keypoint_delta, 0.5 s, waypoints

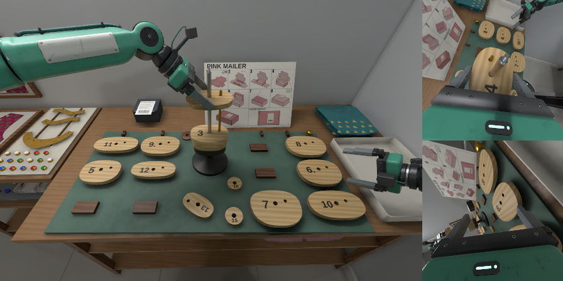R 456 488 381, -61 49 62, 35 87 -34, 110. L -9 288 482, 71 71 -1, 7 -9 -99, 94. Base. Head 0 44. Camera 1397, 0 70 72, 100 0 0

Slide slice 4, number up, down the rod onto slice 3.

R500500500 L500607499500501509501500490 B500500500 E501500
